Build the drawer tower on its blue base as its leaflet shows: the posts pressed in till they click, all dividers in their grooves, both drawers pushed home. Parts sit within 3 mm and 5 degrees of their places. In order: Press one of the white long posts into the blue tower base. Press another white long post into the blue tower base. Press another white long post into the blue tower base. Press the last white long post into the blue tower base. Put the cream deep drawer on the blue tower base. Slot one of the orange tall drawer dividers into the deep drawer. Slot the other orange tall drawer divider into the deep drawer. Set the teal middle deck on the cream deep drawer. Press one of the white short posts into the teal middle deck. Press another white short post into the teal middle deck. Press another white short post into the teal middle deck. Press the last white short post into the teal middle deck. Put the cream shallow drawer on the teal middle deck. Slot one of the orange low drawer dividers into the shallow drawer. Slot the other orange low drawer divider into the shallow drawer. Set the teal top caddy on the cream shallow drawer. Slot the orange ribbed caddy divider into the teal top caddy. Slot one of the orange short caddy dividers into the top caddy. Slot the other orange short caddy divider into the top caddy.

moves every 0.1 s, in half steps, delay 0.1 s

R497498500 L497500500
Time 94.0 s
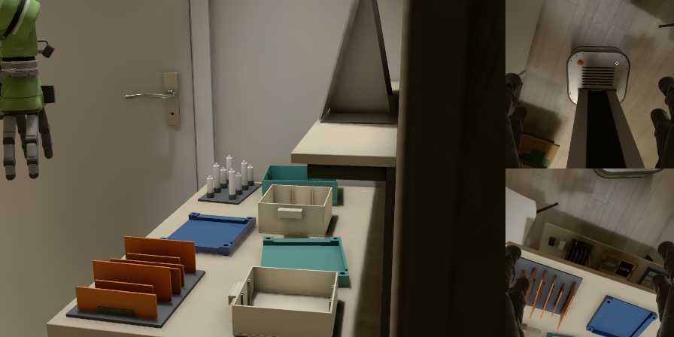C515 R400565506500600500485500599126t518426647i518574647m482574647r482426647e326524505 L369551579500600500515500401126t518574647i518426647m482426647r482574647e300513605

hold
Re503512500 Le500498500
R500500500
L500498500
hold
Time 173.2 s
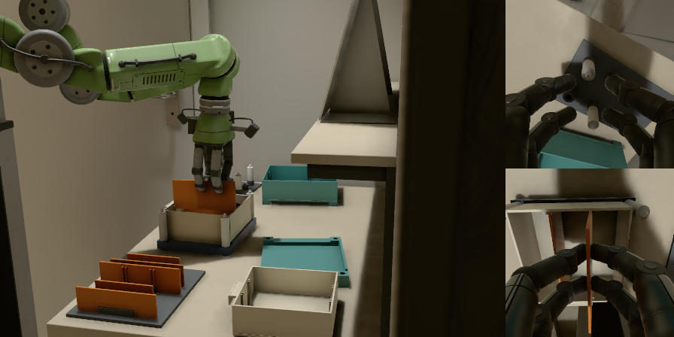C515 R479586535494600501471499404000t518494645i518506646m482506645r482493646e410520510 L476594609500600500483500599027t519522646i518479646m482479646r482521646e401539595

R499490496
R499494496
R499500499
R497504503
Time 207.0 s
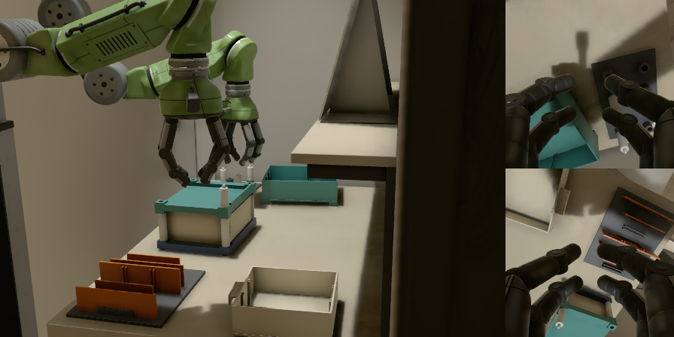C515 R476563470500600500401500483014t518485647i518515647m482515646r482485647e403515491 L492588602500600499419500558027t519521647i518479646m482479647r482521646e416540596

L504528588
L502526568501498499500
L502520544
L499510520
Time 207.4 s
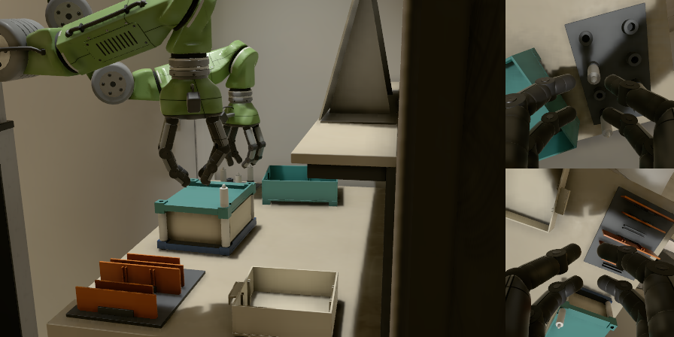C515 R476563470500600500401500483014t518485647i518515647m482515646r482485647e403515491 L492594616500600499418500558027t519521647i518479646m482479647r482521646e418540599

hold
hold
hold
hold
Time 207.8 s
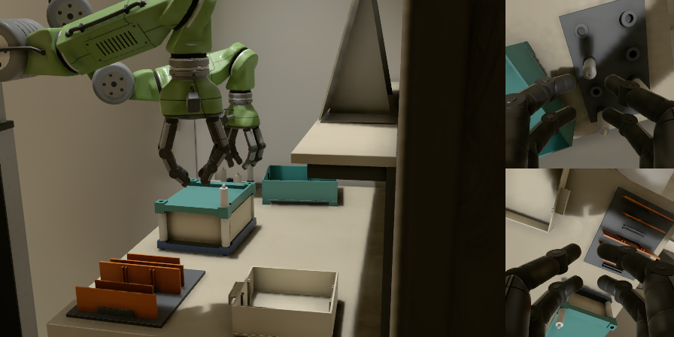C515 R476563470500600500401500483014t518485647i518515647m482515646r482485647e403515491 L492594617500600500418500558027t519521647i518479646m482479647r482521646e418540599

hold
L499498499
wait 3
L497514500
L499532499t500497500i500502500m500503500r500498500
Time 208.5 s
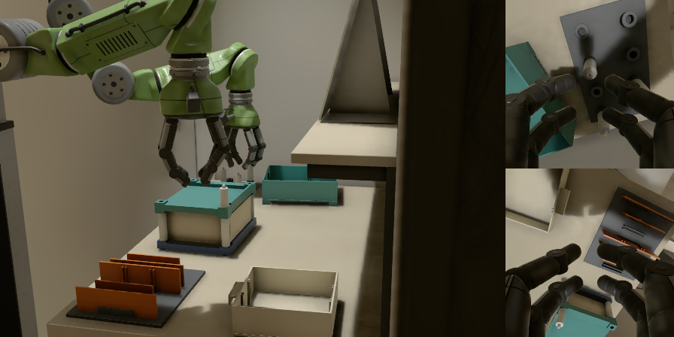C515 R476563470500600500401500483014t518485647i518515647m482515646r482485647e403515491 L492595617500600500418500557027t519521647i518479646m482479647r482521646e418540599

L497540500t500495500i500505500m500505500r500496500
L497536500t500495500m500505500r500496500
L497526500t500495500i500505500m500505500r500495500
L499514499t500495500i500505500m500505500r500495500
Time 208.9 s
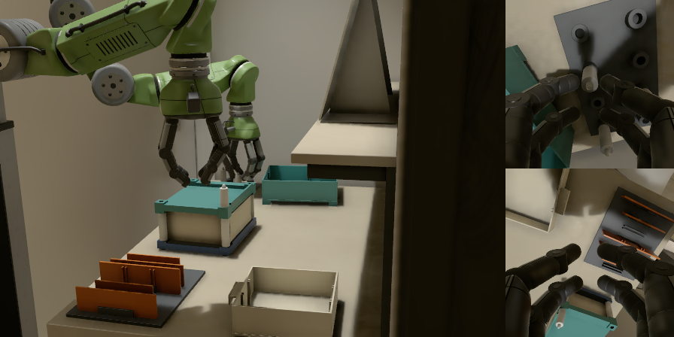C515 R476563470500600500401500483014t518485647i518515647m482515646r482485647e403515491 L492603617500600500418500558016t519516647i518483647m482484647r482517646e417541599

Lt500495500i500505500m500505500r500495500
L497500500t499500500i500500499m500505500r500495500
Li500499500m500505500r500495500
Lm500505500r500495500
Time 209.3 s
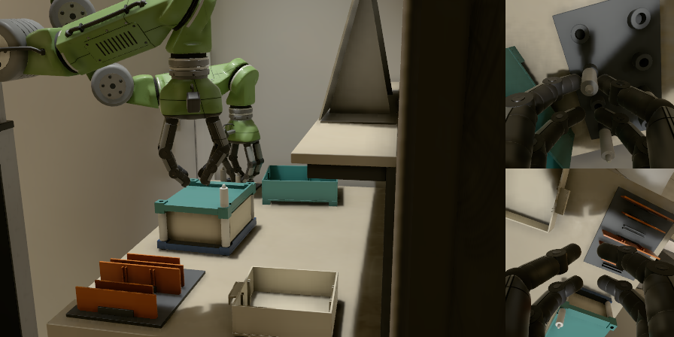C515 R476563470500600500401500483014t518485647i518515647m482515646r482485647e403515491 L492604617500600500418500558014t518514647i518484647m482490647r482511647e417541599

Lm500505500r500495500
Lm500505500r500495500
Lt501498499i500503499m500502499r500499499
Lt501487495i500518493m500516492r500485492
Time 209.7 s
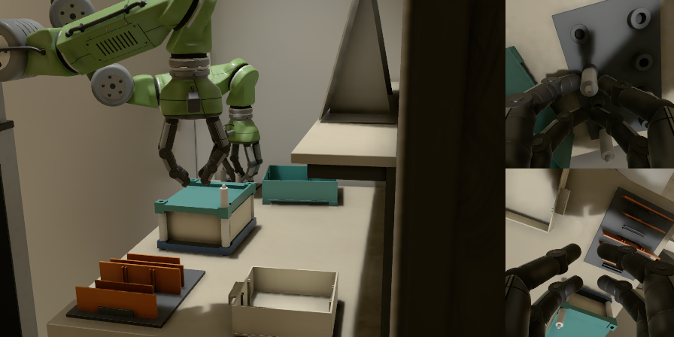C515 R476563470500600500401500483014t518485647i518515647m482515646r482485647e403515491 L492604617500600500418500558014t518514647i518484647m482494647r482508647e417541599

Lt500478489i500531484m500529481r500471482
Lt500472484i500538476m500536473r500464474
Lm500535474r500465475
L499494499
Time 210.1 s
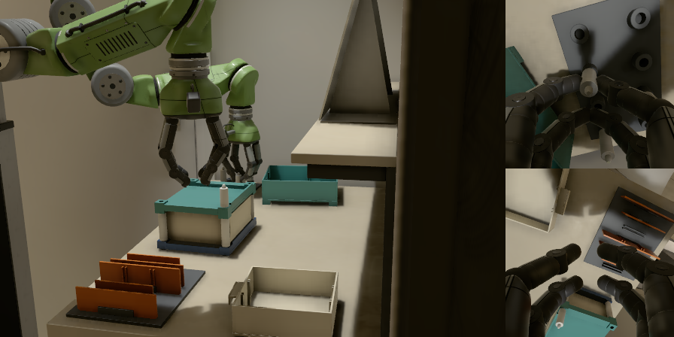C515 R476563470500600500401500483014t518485647i518515647m482515646r482485647e403515491 L492604617500600500418500558009t519511646i518486646m482496645r482505645e417541599

L499488499t500475486r500466476
L497480500
L497474500
L495464491
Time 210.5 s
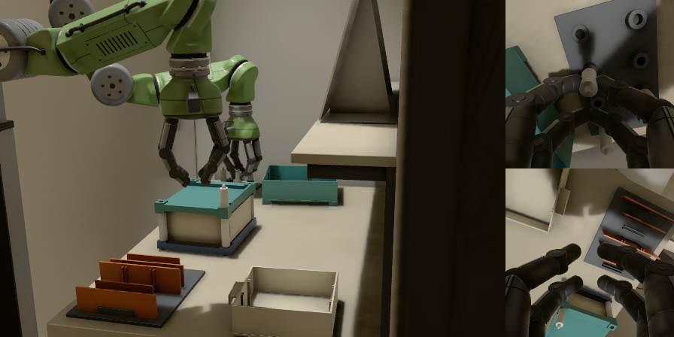C515 R476563470500600500401500483014t518485647i518515647m482515646r482485647e403515491 L492600617500600500418500558009t519511646i518486646m482496645r482505645e417541599

L490452477
L478446452
L470446430
L462452416
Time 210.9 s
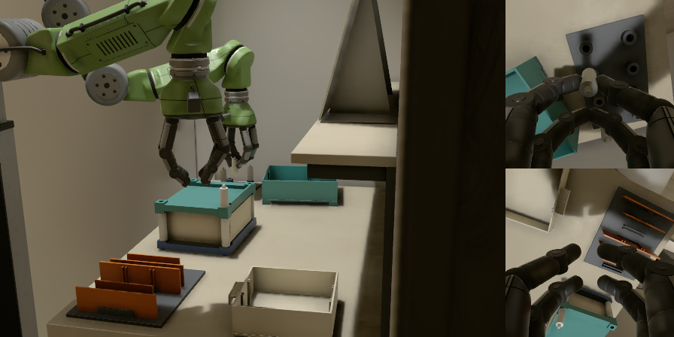C515 R476563470500600500401500483014t518485647i518515647m482515646r482485647e403515491 L488588605501600500418501558009t519511646i518486646m482496645r482505645e413541596

L460458407
L458464403
L461470403
L464474400
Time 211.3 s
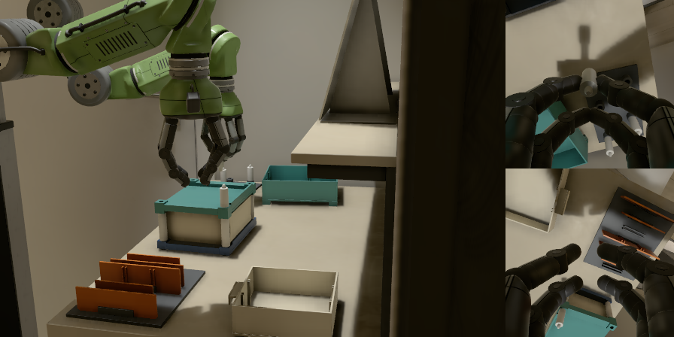C515 R476563470500600500401500483014t518485647i518515647m482515646r482485647e403515491 L481582587501600501418500558009t519511646i518486646m482496645r482505645e406540594

L463478399
L458480400
L450482402
L450484402
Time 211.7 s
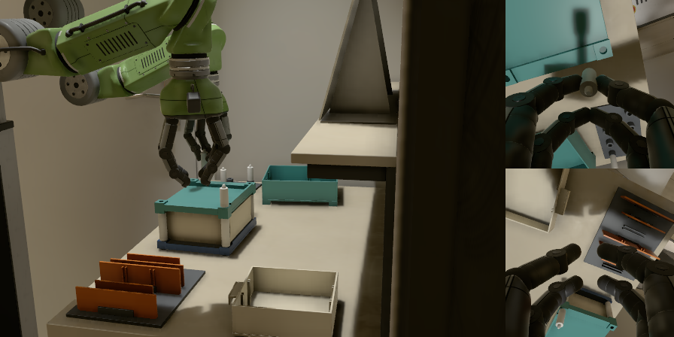C515 R476563470500600500401500483014t518485647i518515647m482515646r482485647e403515491 L471577564501600501418500558009t519511646i518486646m482496645r482505645e404540593

L450488402
L451492401
L454494401
L458500403
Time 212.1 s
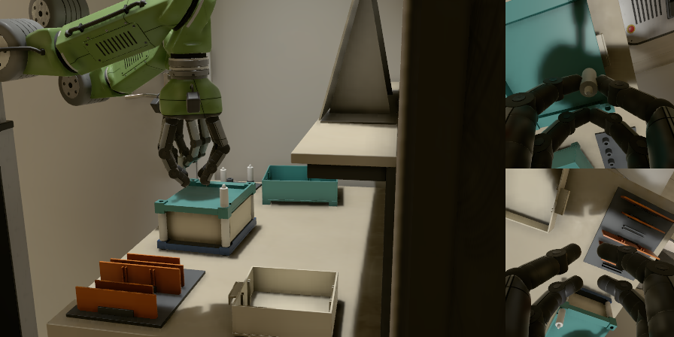C515 R476563470500600500401500483014t518485647i518515647m482515646r482485647e403515491 L461575543501600501418500558009t519511646i518486646m482496645r482505645e405540590

L459508410
L470514433
L479518459
L490512482
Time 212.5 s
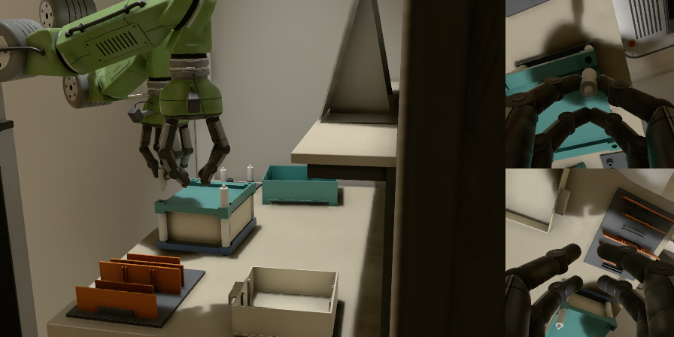C515 R476563470500600500401500483014t518485647i518515647m482515646r482485647e403515491 L456578531500600501418500558009t519511646i518486646m482496645r482505645e408541585

L496504496
hold
Li501537477
Li501537477e497474503
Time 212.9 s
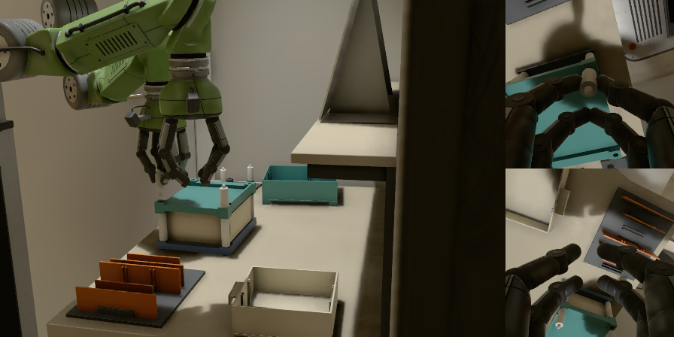C515 R476563470500600500401500483014t518485647i518515647m482515646r482485647e403515491 L456579530500600500418500558009t519511646i518486646m482496645r482505645e408541585

Li501537477
L500500503i501537477
Li501537477
Li501537477
Li502538477
Li502538477
Li502537477
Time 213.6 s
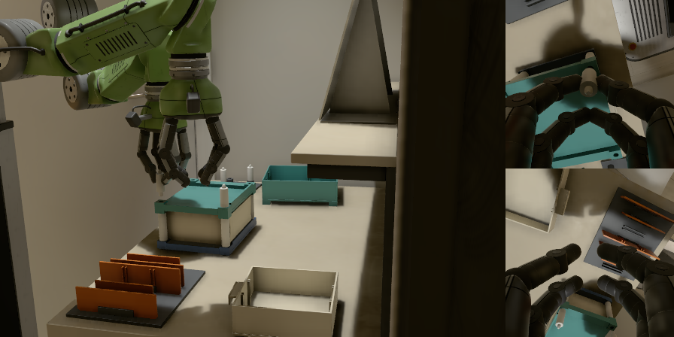C515 R476563470500600500401500483014t518485647i518515647m482515646r482485647e403515491 L456579530500600500418500558009t519511646i518486646m482496645r482505645e408541585

L499504501i502537477
L497512503503500500500i502537477
L497516503i502537477
L499514501i502537477
L500512500i502537477
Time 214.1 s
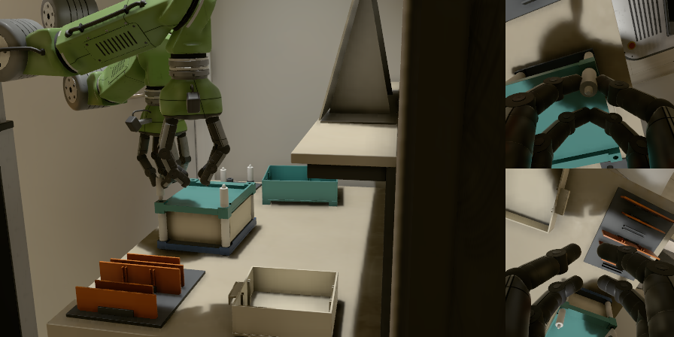C515 R476563470500600500401500483014t518485647i518515647m482515646r482485647e403515491 L456582531500600501418499558009t519511646i518486646m482496645r482505645e407542585

L499512501i502537477
L497514503i502537477
L496518504i502537477
L496522504i502537477
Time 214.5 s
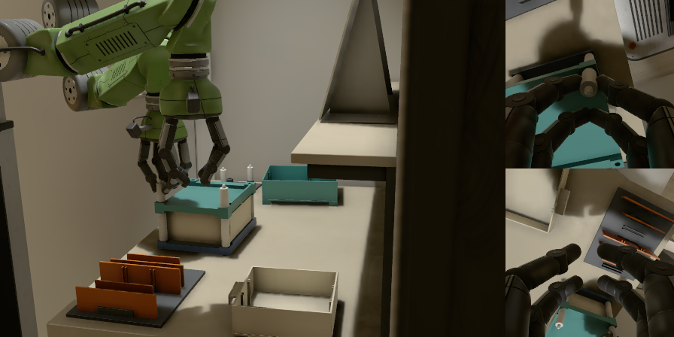C515 R476563470500600500401500483014t518485647i518515647m482515646r482485647e403515491 L456584530500600501418500558009t519511646i518486646m482496645r482505645e407542586

L494528505i502537477
L495530507
hold
L497522506
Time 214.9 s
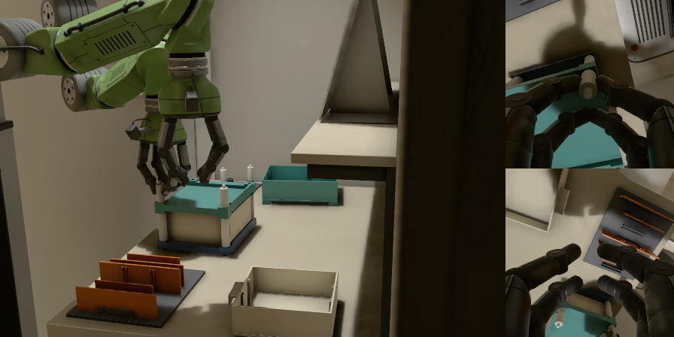C515 R476563471500600500401500483014t518485647i518515647m482515646r482485647e403515491 L456585531500600499418501558009t518510644i518486644m482496645r482505645e407543587

L497512503
L499502501
L499496501
L499492501
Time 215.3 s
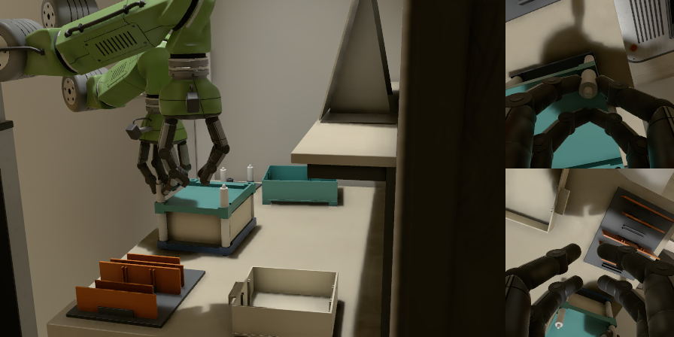C515 R476563470500600500401500483014t518485647i518515647m482515646r482485647e403515491 L456585531500600500418500558009t519511645i518486645m482496645r482505645e407543586

L499490501
L497490500
hold
hold
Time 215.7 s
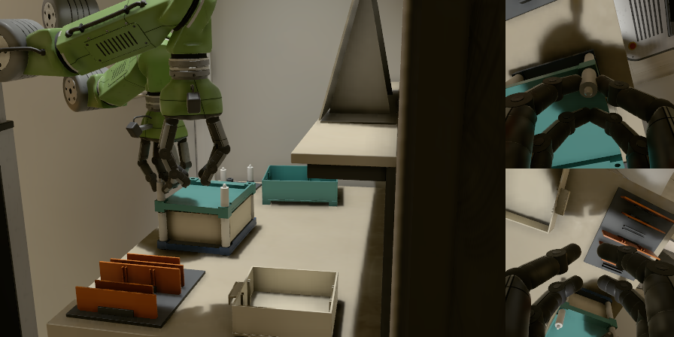C515 R476563470500600500401500483014t518485647i518515647m482515646r482485647e403515491 L456583531500600501418499557009t519511645i518486645m482496645r482505645e407542586

hold
L499502501
L499506501t500480490i500529485m500527482r500473483
Lt500493497i500511496m500510495r500490495
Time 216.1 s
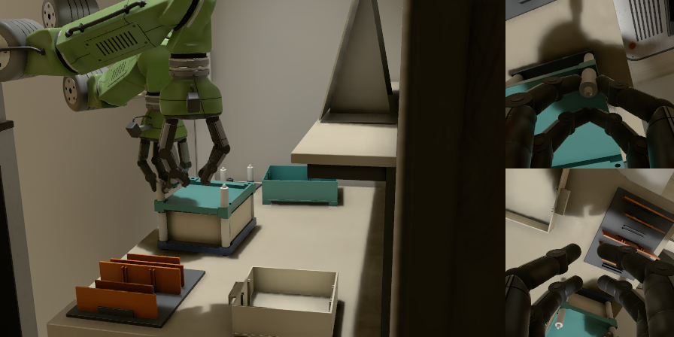C515 R476563470500600500401500483014t518485647i518515647m482515646r482485647e403515491 L456584531500600501418499558010t519511645i518486645m482496646r482506645e407542586

Lt500501500i500499500m500499500r500501500
Lt500501500i500499500m500499500r500501500
Lt500501500i500499500m500499500r500501500
Lt500501500i500498500m500499500r500501500
Lt500505500i500495500m500494500r500507500
Lt500509500i500492500m500487500r500512500
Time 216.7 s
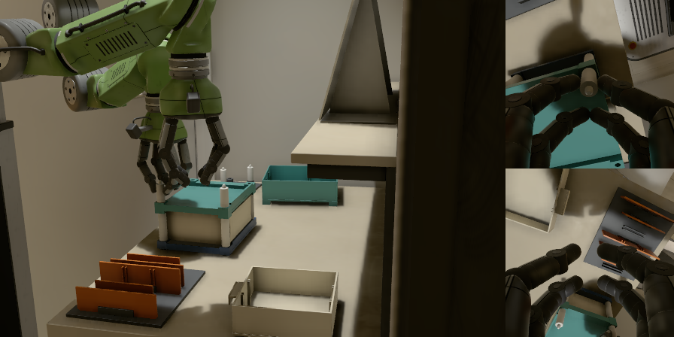C515 R476563470500600500401500483014t518485647i518515647m482515646r482485647e403515491 L456584531500600501418499558017t519515646i518482646m482492646r482509646e407542586

Lt500507500i500494500m500487500
Lt500503501i500498501r500508501
L499498501i500502501
L499488501
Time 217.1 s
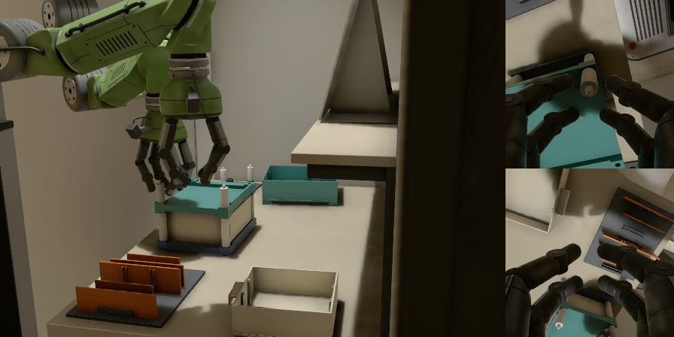C515 R476563470500600500401500483014t518485647i518515647m482515646r482485647e403515491 L456584531500600501418499558029t519522647i518477647m482480646r482520646e407542586

L499476501
L499466501
L500462506
L506470530
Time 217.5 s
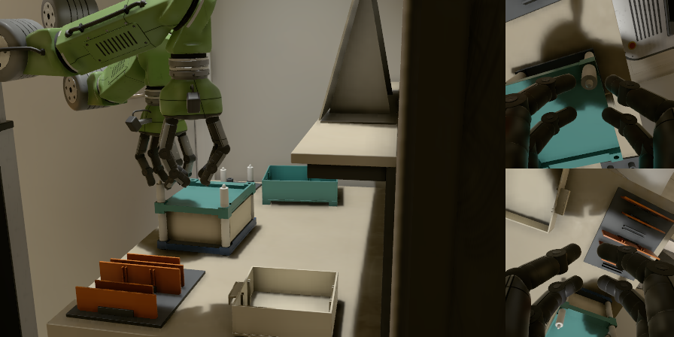C515 R476563470500600500401500483014t518485647i518515647m482515646r482485647e403515491 L456578531500600501418500558027t519522647i518479647m482479646r482521647e408541585

L514484560
L525496585
L536504597
L549506596
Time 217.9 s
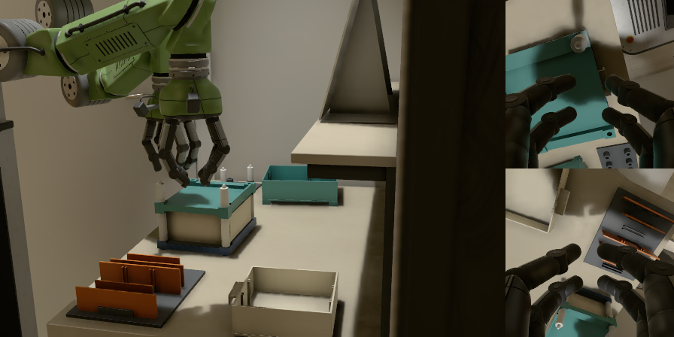C515 R476563470500600500401500483014t518485647i518515647m482515646r482485647e403515491 L460576544500600500418500558027t519522647i518479647m482479646r482521647e404540591

L559508589
L566512583
L569512580
L569510583501500499500
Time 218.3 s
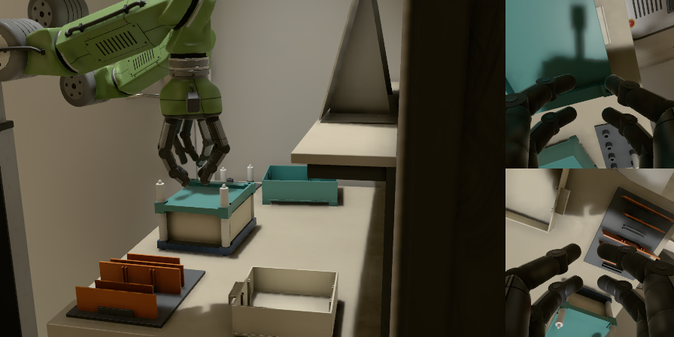C515 R476563470500600500401500483014t518485647i518515647m482515646r482485647e403515491 L475578565499600500418499558027t519522647i518479647m482479646r482521647e407540591

L565510587
L555510593
L542510597
L523512603
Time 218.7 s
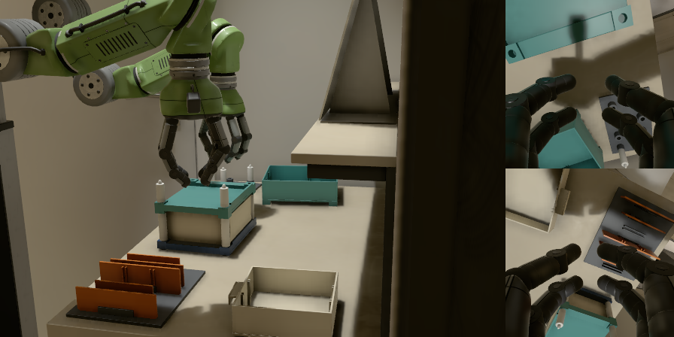C515 R476563470500600500401500483014t518485647i518515647m482515646r482485647e403515491 L486580581499600500418499558027t519522647i518479647m482479646r482521647e414540593

L506514605
L492516607
L483518607501500499500
L478520604
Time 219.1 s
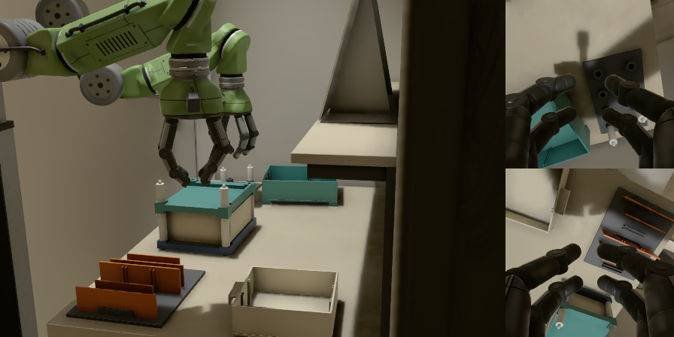C515 R476563470500600500401500483014t518485647i518515647m482515646r482485647e403515491 L487584604500600500418500558027t519522647i518479647m482479646r482521647e412540596

L476524602
L478530598
L484534590
L492532566
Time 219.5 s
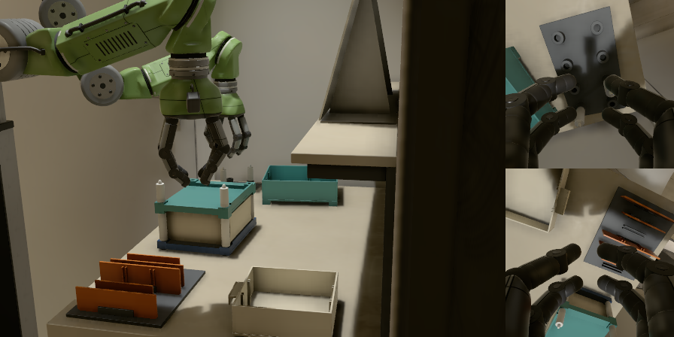C515 R476563470500600500401500483014t518485647i518515647m482515646r482485647e403515491 L482590627500600499418500558027t519522647i518479647m482479646r482521647e411541599

L498530540
L502516517
hold
L500498500
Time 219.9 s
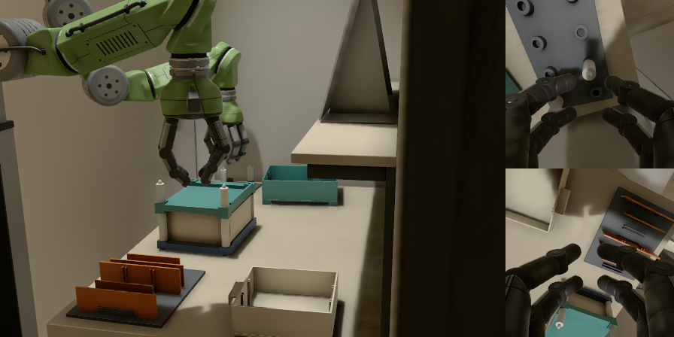C515 R476563470500600500401500483014t518485647i518515647m482515646r482485647e403515491 L482594633500600500418500558027t519522647i518479647m482479646r482521647e412541601

L497498500500500500500
hold
hold
L499516499
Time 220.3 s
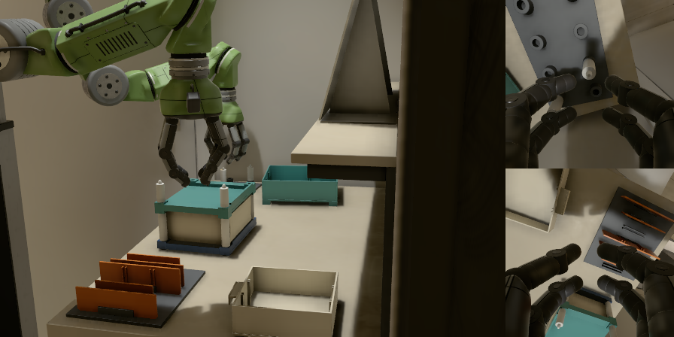C515 R476563470500600500401500483014t518485647i518515647m482515646r482485647e403515491 L482594632500600500418500558027t519522647i518479647m482479646r482521647e413541601

L499532499t500496500i500504500m500502501r500497500
L499538499t500494500i500506500m500504501r500495500
L500536500t500494500i500506500m500505500r500495500
L497526500t500494500i500506500m500506500r500495500
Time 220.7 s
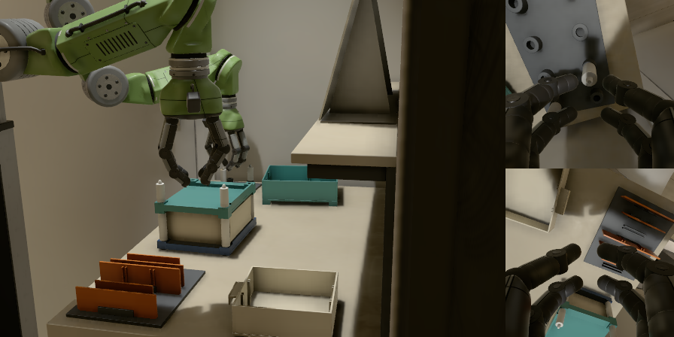C515 R476563470500600500401500483014t518485647i518515647m482515646r482485647e403515491 L482602632499600500418500558016t519516647i518484647m482482647r482517647e412542600

L497514500t500494500i500506500m500506500r500495500
L497506500t500499500i500501500m500506500r500495500
Li500501499m500506500r500495500
Lt500500499m500506500r500495500
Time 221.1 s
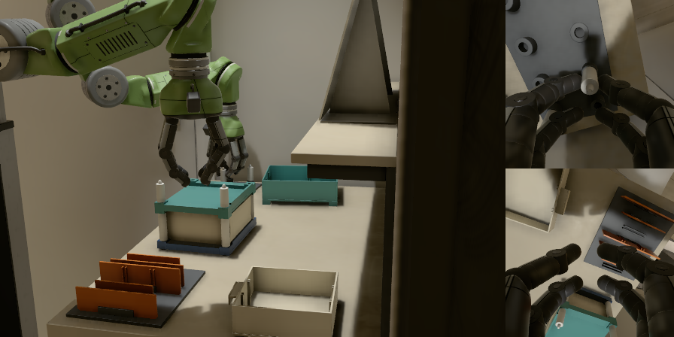C515 R476563470500600500401500483014t518485647i518515647m482515646r482485647e403515491 L482604632500600500418500558013t519514647i518485648m482488647r482512647e412542600

Lm500506500r500495500
Lm500505500r500495500
Lt500495498i500507497m500507497r500494497
Lt500484493i500522490m500521488r500480489
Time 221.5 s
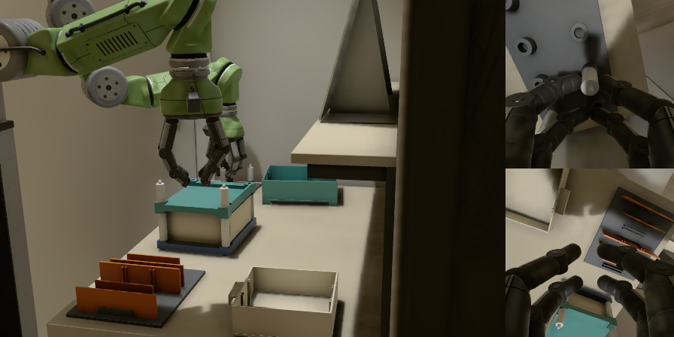C515 R476563470500600500401500483014t518485647i518515647m482515646r482485647e403515491 L482604632500600500418500558014t519515647i518485647m482494647r482508647e412542600

Lt500475487i500534480m500532477r500468478
Lt500473485i500538477m500535474r500465475
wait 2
Li500537477
hold
L499496499
hold
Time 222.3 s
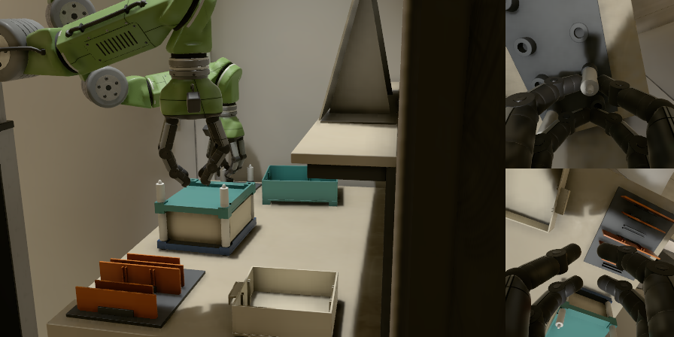C515 R476563470500600500401500483014t518485647i518515647m482515646r482485647e403515491 L482604632500600500418500558009t519512646i518487646m482496645r482505645e412542600

hold
L497500500
hold
L497496500
L499490499
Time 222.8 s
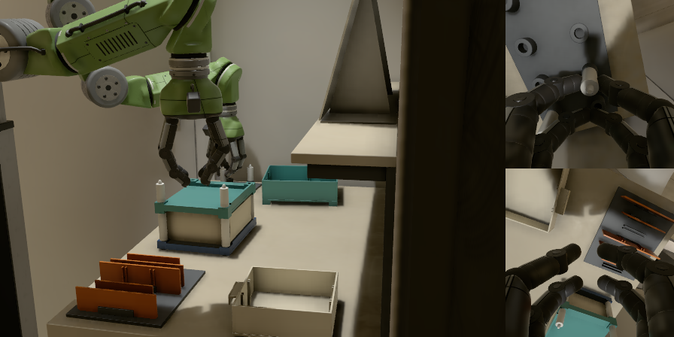C515 R476563470500600500401500483014t518485647i518515647m482515646r482485647e403515491 L482603632500600500418500558009t519512646i518487646m482496645r482505645e412542600

L499484499
L497478500
L499472493
L504462478
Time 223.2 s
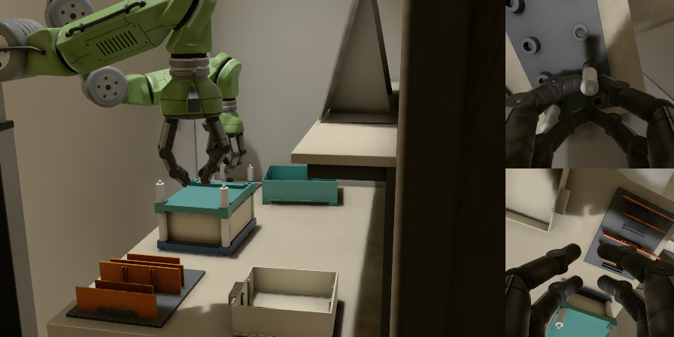C515 R476563470500600500401500483014t518485647i518515647m482515646r482485647e403515491 L482599632500600500418500558009t519512646i518487646m482496645r482505645e412542600

L510456454
L515454427
L520458409
L522462399
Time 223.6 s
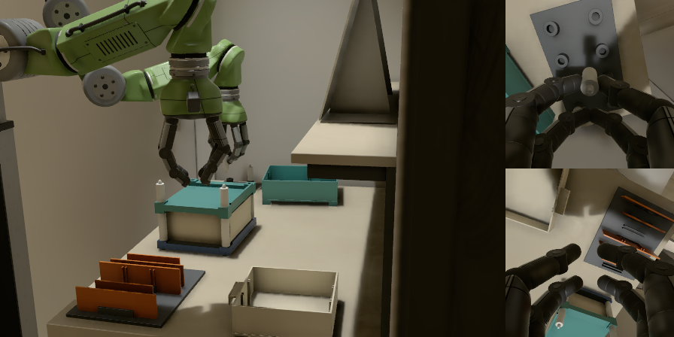C515 R476563470500600500401500483014t518485647i518515647m482515646r482485647e403515491 L486590618500600501418500558009t519512646i518487646m482496645r482505645e412541598

L524466398
L522468396
L522472396
L524474395
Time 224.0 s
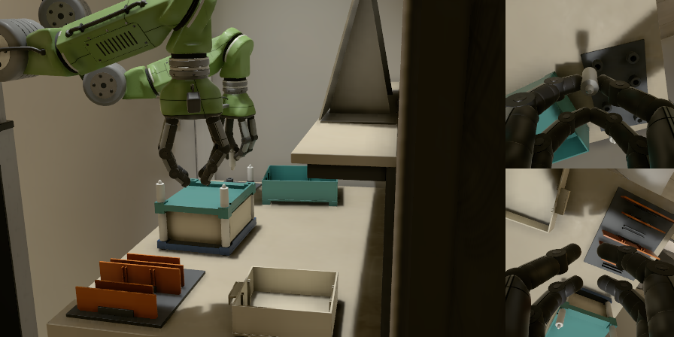C515 R476563470500600500401500483014t518485647i518515647m482515646r482485647e403515491 L491584596500600501418499558009t519512646i518487646m482496645r482505645e416540595

L524478395
L524478395
L522482396
L524484398
